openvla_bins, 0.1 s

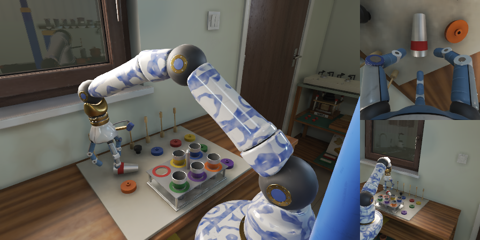R -242 141 778, 11 90 43, -33 44 -84, 65, tips 0 -41 146, 35 20 146, -35 21 146. Base. Camera 522, 0 -91 -42

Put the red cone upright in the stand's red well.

128 128 127 128 128 128 118 128 128 128 128 128 128 128 128 128 128 128 128
